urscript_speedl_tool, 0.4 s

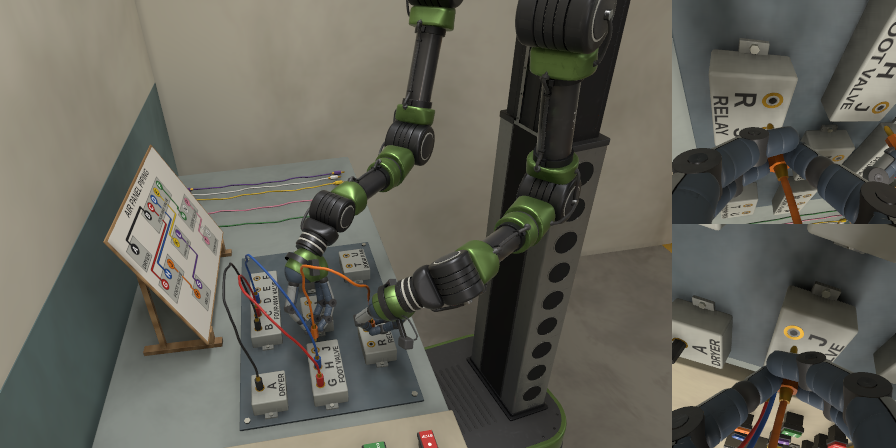R -91 725 759, 4 85 -53, 86 23 45, 0, tips 0 -10 144, 12 -2 143, -12 14 147. L 31 725 749, -33 85 41, -93 -23 -27, 0, tips 0 9 145, 12 0 143, -12 -15 147. Base. Camera 822, -3 54 84, 100 6 0

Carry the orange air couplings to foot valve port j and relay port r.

speedl(in_tool([0.000, -0.007, 0.021, 0.02, -0.02, 0.08]), a=5) # right
rq_move(255) # right
set_thumb([0.000, 0.000, 0.000]) # right
set_index([0.000, 0.000, 0.000]) # right
set_middle([0.000, 0.000, 0.000]) # right
speedl(in_tool([0.019, 0.007, 0.008, -0.02, -0.02, 0.27]), a=5) # left
rq_move(255) # left
set_thumb([0.000, 0.000, 0.000]) # left
set_index([0.000, 0.000, 0.000]) # left
set_middle([0.000, 0.000, 0.000]) # left
set_base([0.000, 0.000, 0.000])
